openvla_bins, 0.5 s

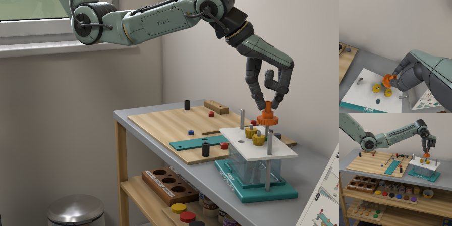R 227 -24 1094, 4 96 28, 100 -4 1, 1, tips 19 41 148, 21 70 150, 8 54 76, -14 51 67. Camera 477, -1 -96 -28

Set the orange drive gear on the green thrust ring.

128 137 130 128 128 128 0 128 128 128 128 128 128 128 128 128 128 128 128
